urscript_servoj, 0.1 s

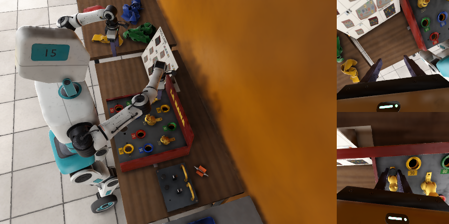R joints 92 -13 -103 38 -78 83 71, 555 64 145, 0 1 -100, -36 -93 0, 32. L joints 106 69 -80 104 -78 113 8, 400 370 328, 0 0 -100, -50 -87 0, 80. Torso joints 362. Base. Camera 103 -796 1400, 30 47 -83, 89 -45 6
servoj([1.6117, -0.2206, -1.8005, 0.6702, -1.3539, 1.4511, 1.2433]) # right
rq_move(192) # right
servoj([1.8504, 1.2081, -1.3886, 1.8217, -1.3535, 1.9748, 0.1420]) # left
rq_move(96) # left
set_torso([0.362])
set_base([0.000, 0.000, 0.0000])

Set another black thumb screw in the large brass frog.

servoj([1.6072, -0.2086, -1.7823, 0.6905, -1.3746, 1.4493, 0.7916]) # right
set_base([0.000, 0.000, -0.0002])
